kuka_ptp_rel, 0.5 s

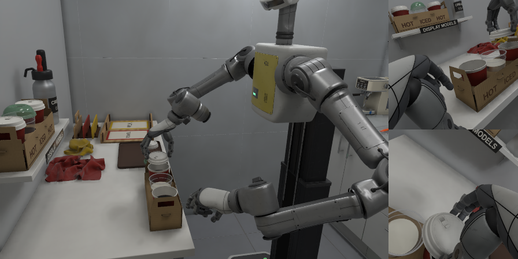R joints 53 25 -73 120 21 -106 96, 537 16 1031, -1 -1 -100, 100 -10 -1, 69, tips 12 10 134, 25 96 136, 6 96 135, -12 92 131. L joints -20 58 -12 106 -63 26 127, 429 323 963, 18 -50 -85, -87 33 -37, 47, tips 12 -8 134, 16 -94 136, 6 -47 81, -11 -36 72. Torso joints 876. Base. Camera 622 1126 1505, -19 -93 -31, -98 19 2

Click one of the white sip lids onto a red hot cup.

R: PTP_REL {A1 9.05, A2 -13.59, A3 -4.69, A4 -13.88, A5 4.52, A6 3.50, A7 3.32}
R: GRIP(53.9)
R: SET_thumb({thumb_x 0.0, thumb_y 2.7, thumb_z -0.9})
R: SET_index({index_x 0.4, index_y -2.5, index_z -0.6})
R: SET_middle({middle_x 0.3, middle_y -1.6, middle_z -0.1})
R: SET_ring({ring_x 0.0, ring_y -1.8, ring_z 0.0})
L: PTP_REL {A1 0.03, A2 0.14, A3 -0.07, A4 0.14, A5 -0.09, A6 -0.14, A7 0.20}
L: GRIP(46.6)
